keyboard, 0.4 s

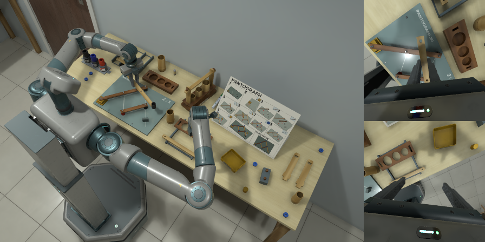R 74 1330 749, 0 100 0, 37 0 -93, 128. L -280 1419 1217, -1 100 0, 82 0 58, 21. Base. Camera 1534, 0 83 55, 100 0 0

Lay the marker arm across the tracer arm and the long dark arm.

L> d36 f31 s22 e18 x21
